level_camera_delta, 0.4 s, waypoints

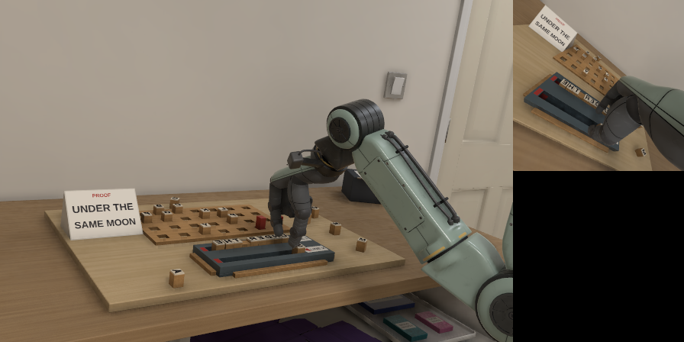R 94 323 955, 2 100 5, -49 -4 87, 17, tips 19 31 148, 20 81 150, 8 52 84, -14 48 78. Camera 398, 3 22 98, 99 -12 0

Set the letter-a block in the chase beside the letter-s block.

R427498441503498490499t501501500i500500500m500500506r500500501
